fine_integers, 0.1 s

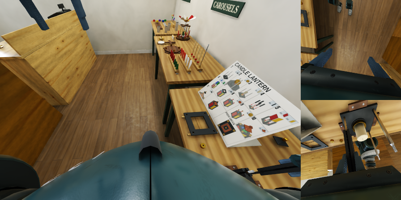R 156 -434 189, -5 71 -71, -100 -7 0, 22. L 462 250 492, 0 0 -100, 0 100 0, 110. Base. Head 0 49. Camera 108 0 565, 66 0 -75, 0 -100 0
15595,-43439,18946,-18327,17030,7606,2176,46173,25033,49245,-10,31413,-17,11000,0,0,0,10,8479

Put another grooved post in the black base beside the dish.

15694,-43343,15839,-18317,17044,7597,146,46181,25039,49245,-10,31415,-15,11000,2,11,-3,9,8474
